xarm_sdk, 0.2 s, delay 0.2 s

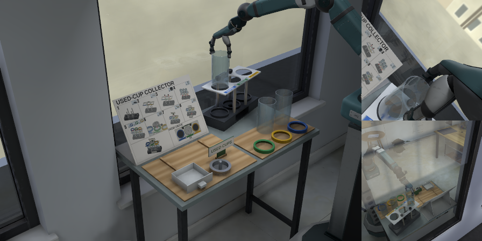R 182 -689 375, 1 -1 -100, 15 -99 1, 78, tips 14 -1 125, 21 94 127, 4 92 125. Base. Camera 1557 540 1077, -58 -64 -50, -73 68 -3
arm.set_servo_cartesian([181.8, -688.8, 375.2, 179.2, -0.2, 8.6])
arm.set_gripper_position(692)
arm.move_thumb(14.3, -0.5, 124.6)
arm.move_index(21.2, 93.7, 127.5)
arm.move_middle(4.1, 91.7, 125.4)
base.move(0.0, 0.0, 0.0)

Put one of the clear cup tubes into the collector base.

arm.set_servo_cartesian([181.6, -688.5, 365.0, 178.9, -0.4, 8.2])
arm.set_gripper_position(563)
arm.move_thumb(13.5, 12.5, 125.2)
arm.move_index(21.0, 91.2, 127.9)
arm.move_middle(4.0, 81.7, 124.5)
